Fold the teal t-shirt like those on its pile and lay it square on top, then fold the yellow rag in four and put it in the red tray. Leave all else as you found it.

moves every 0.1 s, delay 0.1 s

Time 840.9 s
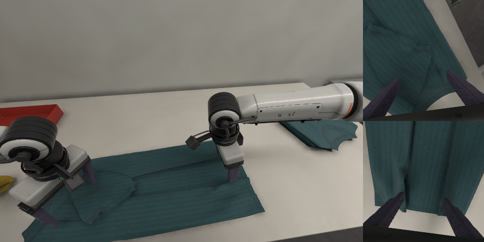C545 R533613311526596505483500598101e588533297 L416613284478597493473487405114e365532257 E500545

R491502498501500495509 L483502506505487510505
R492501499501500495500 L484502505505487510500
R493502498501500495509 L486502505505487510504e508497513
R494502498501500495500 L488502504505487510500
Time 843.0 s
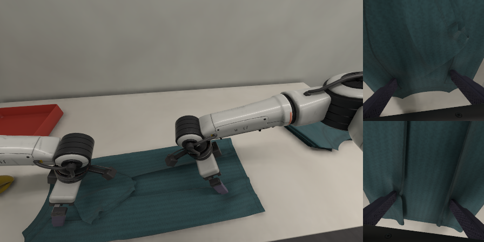C545 R528622309542591507484500599128e571537302 L405622289451587492516500401128e373535272 E500545

R503502490499506500500 L500502517500506500500
R504502490499507500500 L500502519500507499500
R504501489500507500500 L501502521500507499500
R503501489500508500500 L501502523500508500500
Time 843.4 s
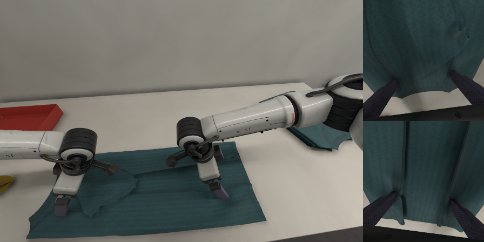C545 R529622305542591503493500600128e572538302 L405622296450587496507500400128e375535274 E500545

R503502490499508500500 L502502524500508500500
R502502489499508500500 L502502526500508499500
R501501489500509500500 L503502528500509499500e506496507
R501501489500510500500 L504502529500510500500e509495510
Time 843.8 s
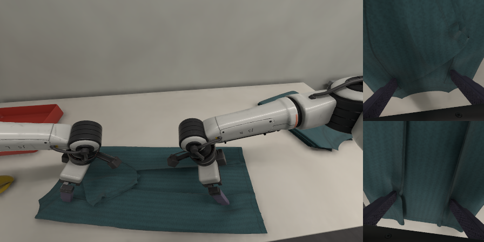C545 R530622301542591498505500600128e573539301 L406622307450587502495500400128e377534277 E500545

R501502489500510500500 L504502530500510500500
R499502491499510500500 L505502533500510499500
R498501492499510500500 L506502535500510499500
R498502494500510500500 L507502537500510500500
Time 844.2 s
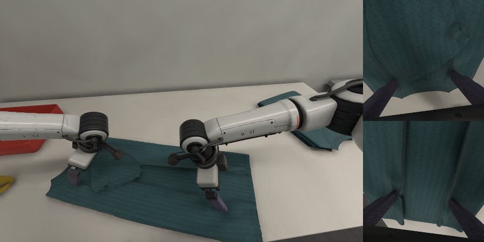C545 R530622297541591492519500598128e574540301 L408622320451587509481500402128e382533282 E500545

R497502495500510500500 L508502539500510500500
R495501497500511500500 L509502541500511500500
R494502497500511500500 L510503541500512499500
R494502496500511500500 L511503540500511499500
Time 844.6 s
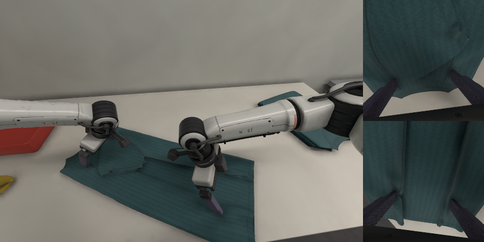C545 R528622295540591486534500594128e573541301 L412622337452586517466500406128e388533287 E500545

R493501496500511500500 L512502539500511500500
R492502496500512501500 L514502539500512500500
R491502496500511501500 L513503537500511499500
R494501498500507500500 L508503523500507499500
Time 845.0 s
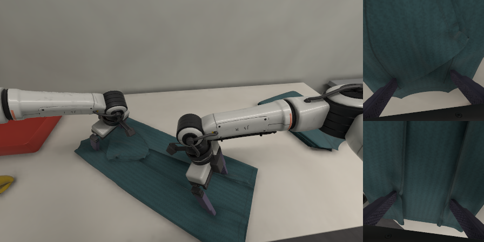C545 R525622293537591480549500587128e573542301 L417622354456586524451500413128e396534292 E500545

L503502508
L501502501
hold
hold
hold
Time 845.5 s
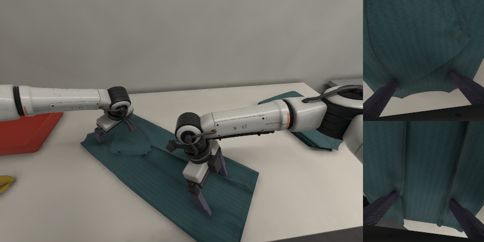C545 R524622293536591478552500585128e572543301 L418622358457587526448500415128e397535293 E500545

hold
R495502497500505500500 L507503514500505500500
R491502495500510500500 L514503529500510500500
R489502493500511501500 L519503533500511500500
R488502492500511501500 L519503530500511500500
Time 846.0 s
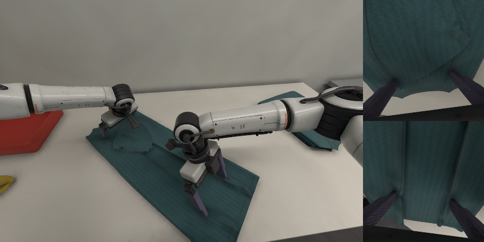C545 R521622291533591474561500579128e571544301 L423622367460586531439500421128e402536296 E500545

R487501491500511500500 L520503528500512499500
R487501492500512500500 L521503527500512499500
R486502492499512500500 L522503526500512500500
R486502492499511500500 L523502524500512500500
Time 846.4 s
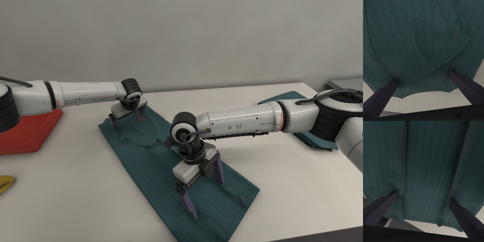C545 R516622287529591469574500568128e569545302 L432622379466586537426500432128e411538299 E500545

R485501492500511500500 L523503522500511500500
R485502491500511501500 L523503520500511500500
R486502491500511501500 L524503517500511499500
R485501491500511500500 L524503515500511499500
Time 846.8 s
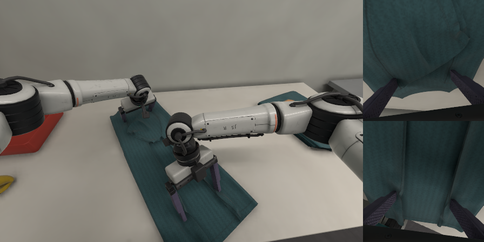C545 R510622284523591465584500555128e568547302 L441622388472586542417500445128e419540301 E500545

R484501489500510500500 L524503512500511500500
R485502489500510500500 L525503510500510500500
R486502489500510501500 L525503507499510500500
R486501488500510501500 L524503505499510500500
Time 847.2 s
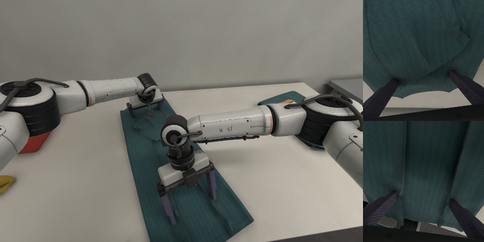C545 R504622279518591462591500542128e566548302 L452622392479586545409500458128e426542302 E500545

R486501488500509500500e494499501 L523503503500509499500
R486502489499509500500e493499501 L523503502500509499500
R487501489499509500500e496503500 L523503501500509500500
R488501490500508500500 L523503499499509500500
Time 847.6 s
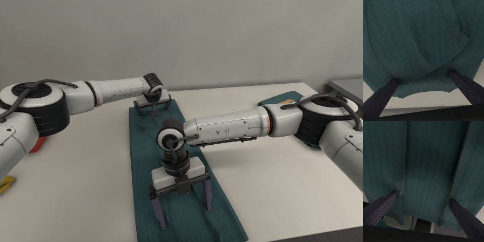C545 R498622275513591459596500529128e563548302 L461622393485586548405500470128e429542302 E500545

R489502489500507500500 L521503497499508500500
R489501489500507501500 L520503496500507500500
R490501489500507501500 L520503495500507500500
R490501489500507500500 L519503494499507500500
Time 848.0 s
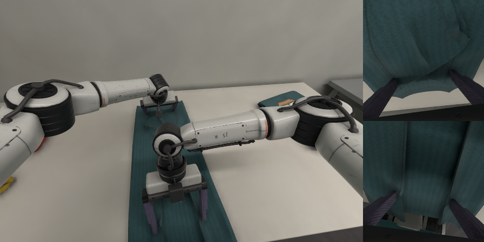C545 R493622270508591459598500519128e562549302 L469622392490586550402500481128e431542303 E500545

R491501490499506500500 L516503493499506500500
R492502491499505500500 L514503493499505500500
L509503496499503500500
hold
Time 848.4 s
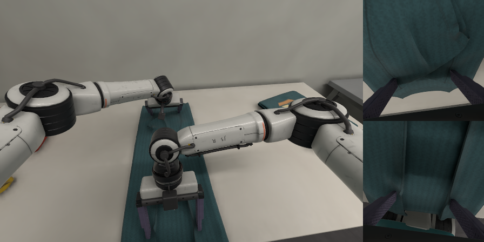C545 R490622267505591458599500512128e561550302 L475622390493586550401500487128e432542303 E500545

R500501499
hold
hold
hold
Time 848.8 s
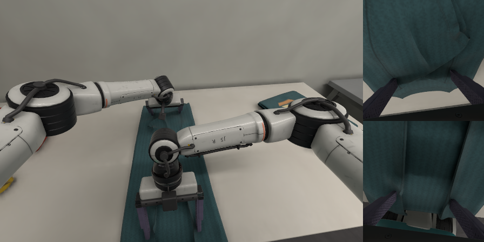C545 R490622267505591458599500512128e561550302 L475622390494586550401500487128e432542303 E500545

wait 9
R500497500 L500496499
R500492500 L500489498
R501486500 L500480499
R501481500 L499474499
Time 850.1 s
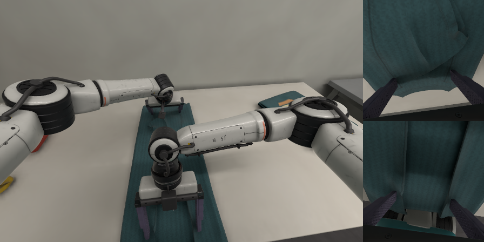C545 R490620266505590458599500512128e561548302 L475618389494587550401500488128e430539303 E500545

R501480501 L500475499
R502482502501500500475 L500481499500499499476
R505485507504496501500 L500489500498494495500
R509488511507492502468 L499495500496489491471
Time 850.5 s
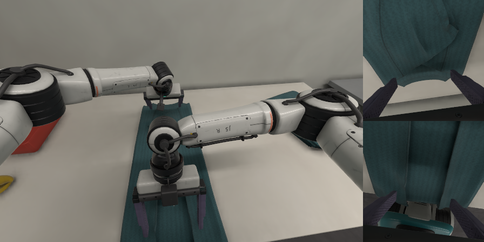C545 R491611267505591460599500513128e562543303 L475609389494587549401501486128e428535303 E500545

R515489519509490503500 L499498501496486488500
R521489526509490503461 L498498502496485488487
R526490532509491503500 L498498503496485488500
R530490537509491502494 L499499503496486489494
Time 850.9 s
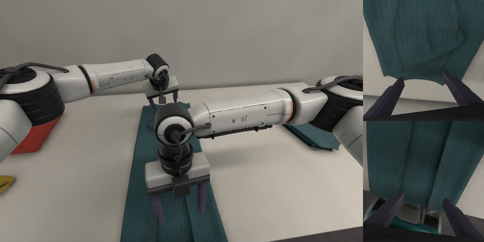C545 R498606277506596473596502527088e571537302 L474607390500590543408517465094e428536303 E500545

R533490541509490502500 L498498504496486489500
R533491544510490503493 L498498504496486488495
R532492546510490502500 L497498505496485488500
R531492547509490502493 L497498506496485488494
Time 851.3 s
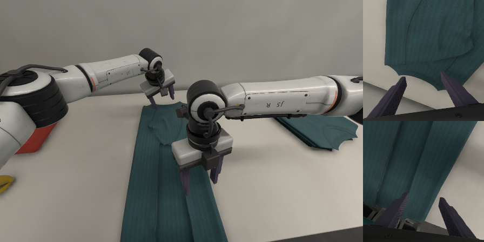C545 R513602295504599488591501541075e586532297 L474607391507592538422529445083e429537303 E500545

R528494547509490502500 L497499506496486489500
R524495545510491502493 L497499506496486489495
R517496543510491503500 L498499506496486488500
R512498541510491503500 L497499506496486488494
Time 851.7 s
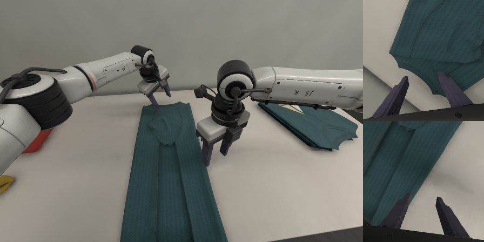C545 R524599315501600502584498554061e596531292 L472606394516593535442537427072e430539303 E500545

R506500539509493504500 L498499506496486489500
R502501538508496505496 L498499506497485489495
R500503539507498506500e503502498 L498499505497485488500
R499505541507499507500 L497498505496486488494
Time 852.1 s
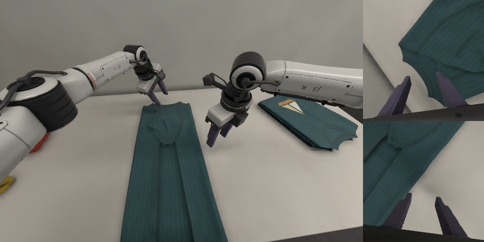C545 R526599333493599514579497561057e598533291 L471605396524591534467541415061e430540303 E500545

R499506543507499507500 L499499504496486489500
R499507544507498507496 L501499504496486489495
R497508545507498507500 L500499503496486488500
R497508546508498506500 L500499502496485488500
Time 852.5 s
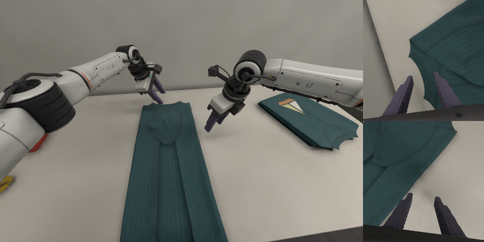C545 R526602352483596523577499563053e597536292 L471604398533588535494539408050e429541302 E500545

R497509545508498506500 L500501501496486489500
R497509544507498507497 L502502500496487489497
R496509543507498507500 L502504501496486489500e487505496
R496509541508499507500 L501506501496486489500e488505497
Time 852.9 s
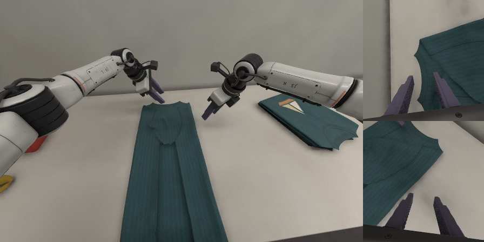C545 R525606372473591531575500566050e591542294 L471605399540584537520532407047e423544301 E500545

R496509539508499507500 L501507501496487489500e488507495
R496509536508498507496 L501509500496487489500
R495508533508498507500 L501509501496486489500
R495506529507498507500 L501508501497486489496
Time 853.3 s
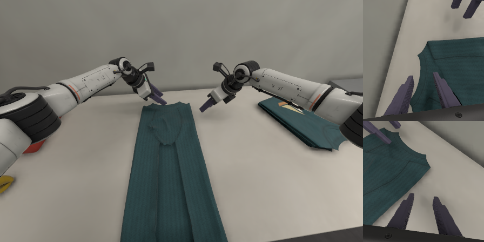C545 R523610388463584540574500568046e585548296 L472609399545579541543521412047e418548300 E500545

R495505524507498507500 L501507501497487489500
R496504520507499507496 L500506501496487489495
R497503514507499507500 L501504501496487489500
R498501509507499506500 L500503501497487490500
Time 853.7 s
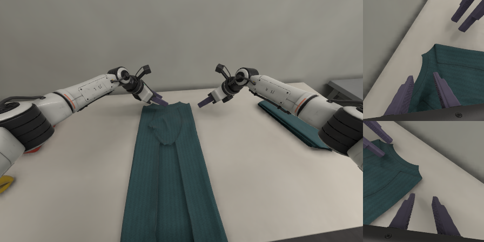C545 R522612398454575547572501570042e580554297 L472612400549573547563507423042e413552298 E500545

R499500505505499504500 L500501500498492493500
hold
hold
hold
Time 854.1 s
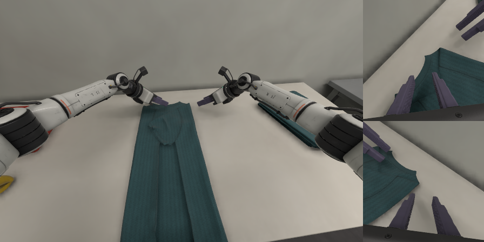C545 R521612400450570550571500571042e581556296 L472612400550571550571500429042e411553297 E500545

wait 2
B500500505
B500500519
B500500534
R498500500 L498500500 B500500541
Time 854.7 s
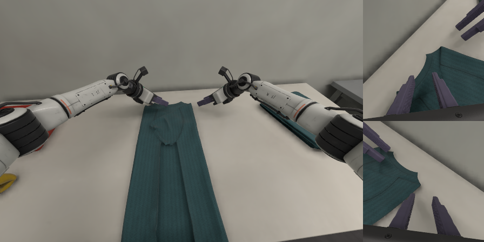C545 R521612400450570550571500571042e579556297 L472612400550571550571500429042e410553295 E500545

B500500535
B500500519
R502499500 L503500500
hold
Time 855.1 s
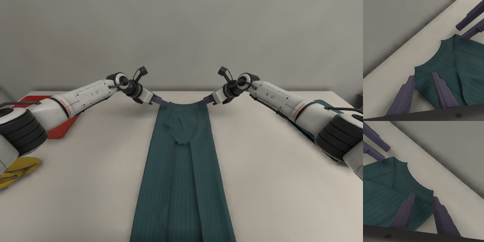C545 R521612400450571550571500571042e581556296 L472612400551570550571500429042e412553297 E500545

R501500500
hold
hold
hold
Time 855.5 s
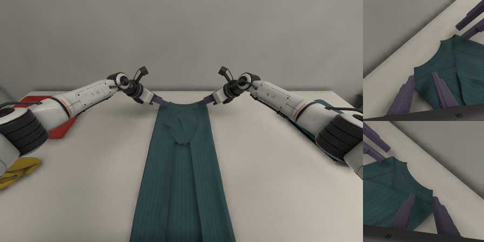C545 R521612400450570550571500571042e581556296 L472612400550571550571500429042e411553297 E500545

R500503501 L501503501
R499506502 L501506503
R499510503 L502510505
R499512504 L503512506
R498512503 L503513506
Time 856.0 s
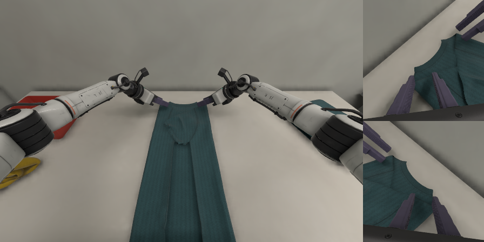C545 R521615401450571550571500571042e578558297 L473615401550571550570500429042e416555298 E500545

R499511503 L502512504
R499510501 L501510502
R500509500 L500508501
R500507500 L500507500
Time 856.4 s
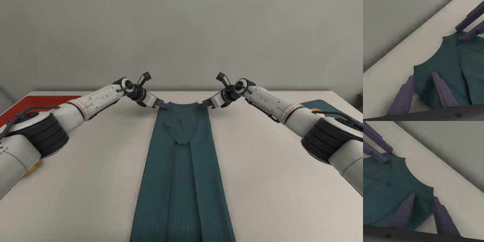C545 R521620402450570550571500571042e575560297 L474620403550571550570500429042e421557298 E500545

R500504501 L500505500
L500504500
hold
hold
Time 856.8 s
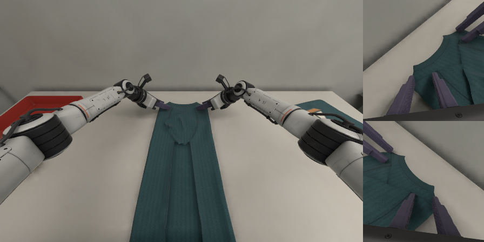C545 R521621402449570550571500571042e574560297 L474621403551570550571500429042e421558298 E500545

R501502500500500499495 L499503500500500501494
hold
hold
R500502501499500500497
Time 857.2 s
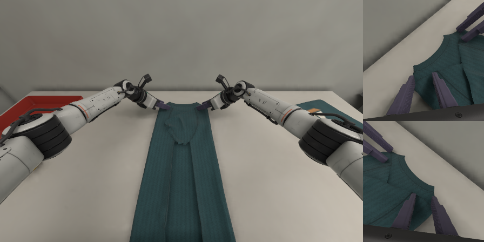C545 R521621402450570550571500571037e575560297 L474621403550570551571501429039e421558298 E500545

hold
L500503500499500500500
R501502500500500500496 L500503499499500500494
R500502500
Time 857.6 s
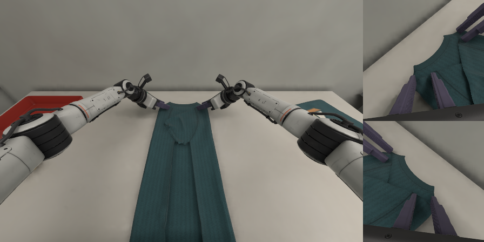C545 R520621402449570550570501571030e574560297 L474621403550570550571500429030e421558298 E500545

R499502499500500499494 L500503498499500501494
R499502498 L501503498
R499502498500500500494 L502503498500500500494
L502503497
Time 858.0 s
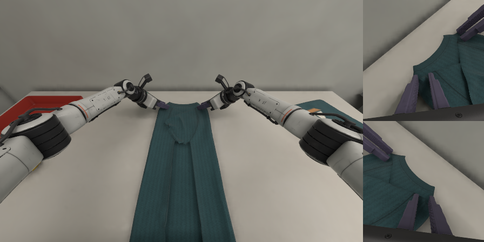C545 R520621401450570550571500571018e575560297 L474621403550570551571500429018e420558298 E500545

R498502498500500500494 L501503497499500500494
L501503497
R498502498499500499496 L502503497499500501495
R498502498
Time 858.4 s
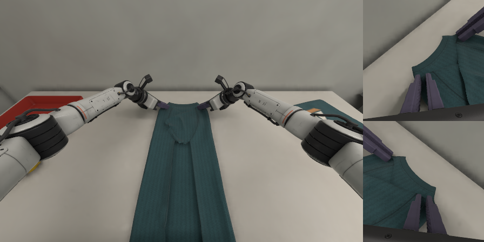C545 R519621401450570550571500571007e576560297 L475621402550570550571500429006e419558298 E500545

R498502498500500500495 L501503498499500500495
R499502498 L502503497
R499502498 L502503497
R498502498 L502503497
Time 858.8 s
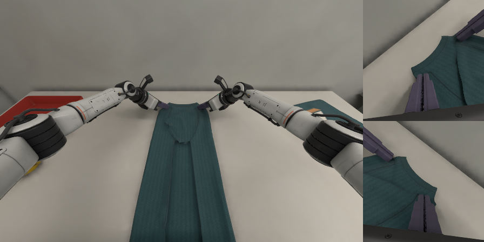C545 R519621400450570550571500571002e577560296 L476621401550570550571500429003e418558298 E500545

R498502498 L502503498
hold
L501503498
hold
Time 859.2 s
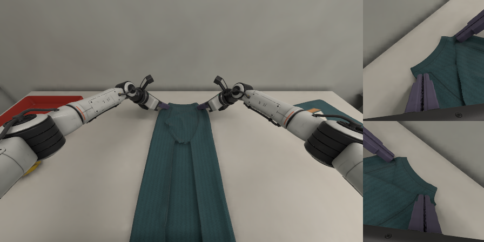C545 R518621399450570551571500571002e577560296 L476621401550570550571500429003e418558298 E500545

hold
hold
R499499498 L500500498
R499494496 L500495496
R500487494 L500488493
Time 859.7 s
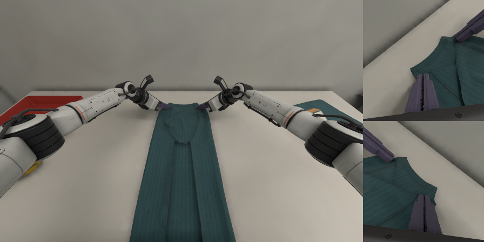C545 R518621399450570550571500571002e579560296 L476620400550571550571500429003e416557297 E500545

R501481492 L500482491
R500478489 L499478490
R500477489 L499477489
R500478490 L500478489
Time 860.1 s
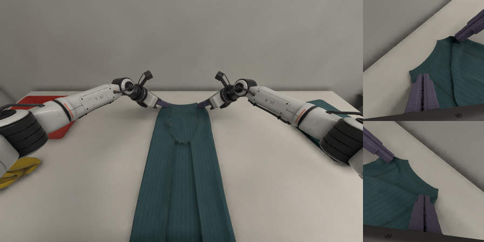C545 R518613395450570551571499571002e587555294 L476612396550571550571500429003e408551296 E500545

R500481490499500500500 L500481490
R501485493 L500485493
R500490495 L500490495
R500495498
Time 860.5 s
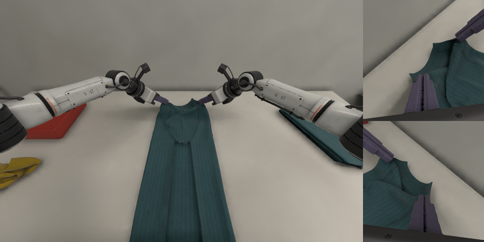C545 R518605391450571550571500571002e591552293 L476605392550571550571500429003e403547295 E500545

L500499499
hold
hold
hold
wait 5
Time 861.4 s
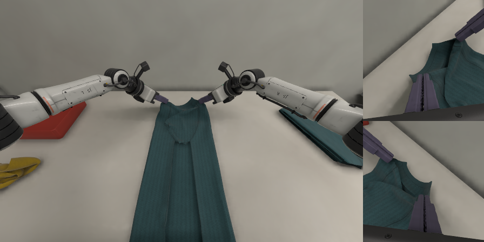C545 R518604391450571550571500571002e591552293 L476604392550571550571500429003e403547295 E500545

R500494495 L500494495
R500487488 L499487489
R501477480 L498477480
R501470473 L499470473
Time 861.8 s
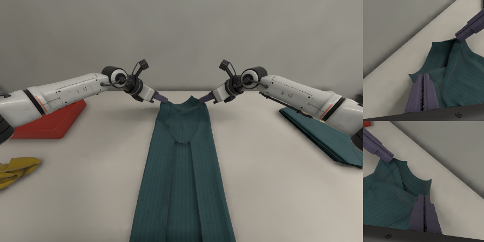C545 R518599386450571550571500570002e596549291 L476599387550571550571500429003e398544292 E500545

R502464468 L499464467
R502462465 L498462464
R501463464 L498464464
R500466465 L499466465
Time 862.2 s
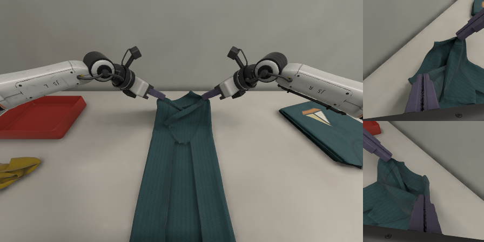C545 R519583371450570551571500570002e606542285 L475583372550570550571500430003e387535286 E500545

R501469465 L499469465e482481484
R501471464 L499470464
R501470462e515485486 L499470462
R500470460e515485484 L499470460
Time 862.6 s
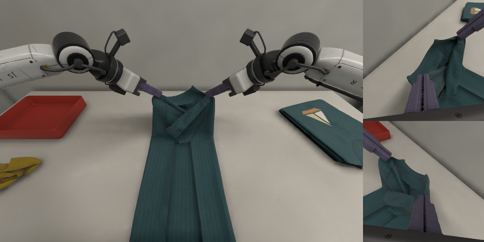C545 R520568353450570551571500570002e613536278 L475568354550570550571500429003e380528279 E500545

R500471460e514486484 L499471460
R501473461 L499473461
R501476465 L499476465
R500479470 L500479470
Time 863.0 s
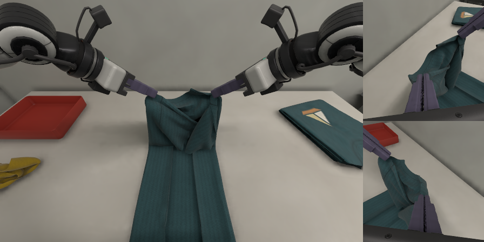C545 R520558339450570551571500570002e618530272 L474558339550570550571500429003e374523272 E500545

R500485478 L500485478
R500491486 L500490486
R500496493 L500496494
L500499498500500500500
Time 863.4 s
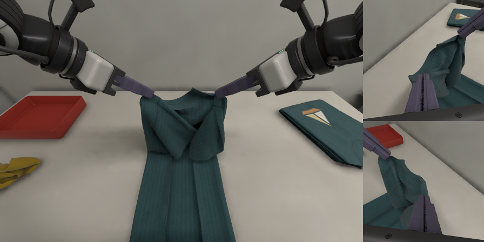C545 R520553331450571550571500571002e620528270 L474553332550571550571500429003e373522269 E500545

L500500500
hold
hold
hold
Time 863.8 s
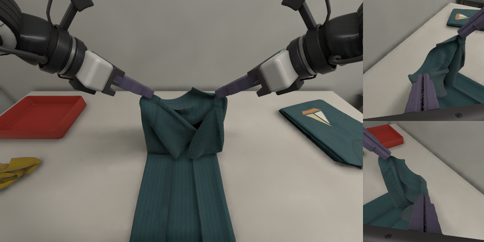C545 R520553332450571550571500571002e620528270 L474553332550571550571500429003e373522269 E500545

hold
hold
hold
hold
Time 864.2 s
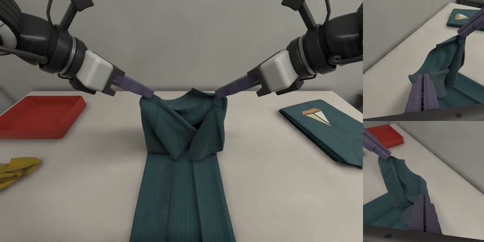C545 R520553332450571550571500571002e620528270 L474553332550571550571500429003e373522269 E500545

hold
hold
hold
hold
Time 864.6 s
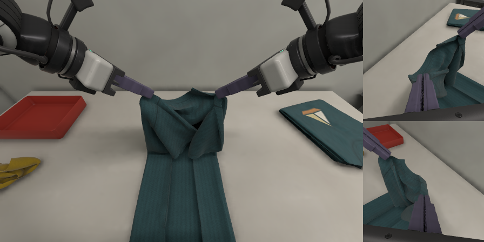C545 R520553332450571550571500571002e620528270 L474553332550571550571500429003e373522269 E500545

hold
hold
hold
hold
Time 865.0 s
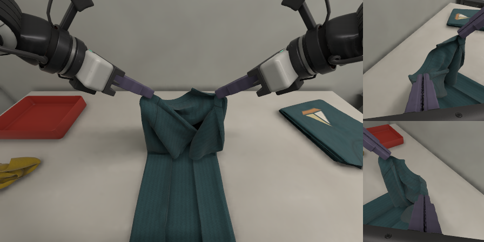C545 R520553332450571550571500571002e620528270 L474553332550571550571500429003e373522269 E500545

hold
hold
hold
hold
hold
